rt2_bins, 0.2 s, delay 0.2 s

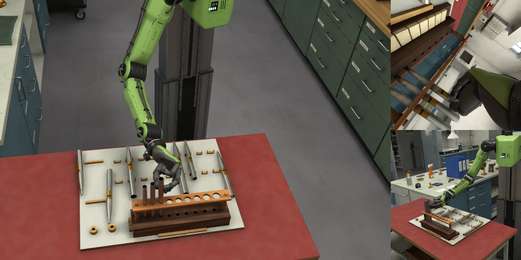R 611 -429 1109, 77 -64 -1, 64 77 -3, 10, tips 15 33 124, 24 59 125, 5 58 125, -10 36 63. Base. Camera 1398 -783 2167, -63 36 -68, 45 89 6

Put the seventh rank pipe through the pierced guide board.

0 128 128 125 128 128 128 255 128 128 128 128 128 128 128 128 128 128 128 128 128 128 128
